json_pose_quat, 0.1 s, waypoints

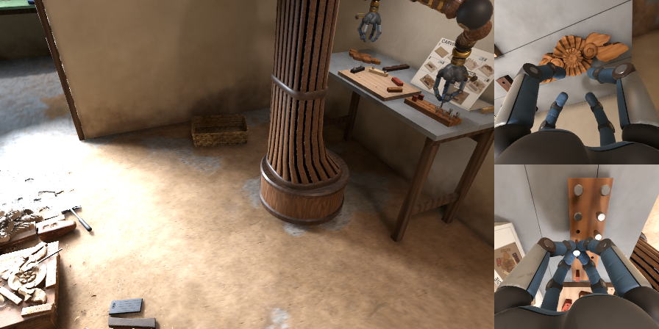R 477 -459 91, 0 0 -100, -71 70 0, 11, tips 0 -15 179, 15 0 179, 0 15 179, -15 0 179. L 686 433 143, 0 0 -100, -44 90 0, 62, tips 0 41 179, 41 0 179, 0 -41 179, -41 0 178. Base. Camera -1059 -1568 808, 31 75 -58, 93 -37 1
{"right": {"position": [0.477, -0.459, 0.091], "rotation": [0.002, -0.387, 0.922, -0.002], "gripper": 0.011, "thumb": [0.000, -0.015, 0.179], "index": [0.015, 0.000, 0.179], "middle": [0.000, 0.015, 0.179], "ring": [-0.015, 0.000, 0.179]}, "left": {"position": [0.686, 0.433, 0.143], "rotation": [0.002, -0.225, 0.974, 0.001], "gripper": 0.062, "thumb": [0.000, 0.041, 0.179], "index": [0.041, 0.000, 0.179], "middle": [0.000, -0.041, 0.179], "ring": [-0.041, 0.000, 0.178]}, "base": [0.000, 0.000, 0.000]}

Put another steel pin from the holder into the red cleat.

{"right": {"position": [0.483, -0.418, 0.101], "rotation": [0.005, -0.389, 0.921, -0.003], "gripper": 0.000, "thumb": [0.000, -0.010, 0.176], "index": [0.006, 0.000, 0.174], "middle": [0.000, 0.005, 0.174], "ring": [-0.006, 0.000, 0.174]}, "left": {"position": [0.686, 0.434, 0.143], "rotation": [-0.001, -0.225, 0.974, 0.002], "index": [0.040, 0.000, 0.178], "middle": [0.001, -0.041, 0.179], "ring": [-0.040, 0.000, 0.178]}, "base": [0.000, 0.000, -0.001]}
